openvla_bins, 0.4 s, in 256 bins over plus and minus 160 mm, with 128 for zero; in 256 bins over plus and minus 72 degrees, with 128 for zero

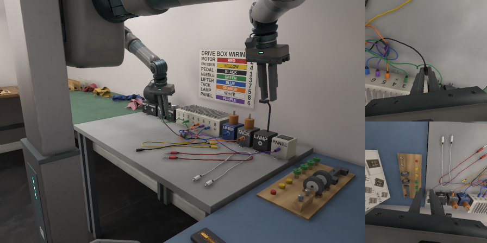R 285 -84 879, 19 89 42, -59 -23 77, 23. L -97 -46 1453, 8 87 49, -93 -11 34, 13. Base. Camera 460, 0 -96 -28

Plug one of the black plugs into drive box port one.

128 128 128 128 128 128 45 150 146 174 128 157 136 13 128 128 128
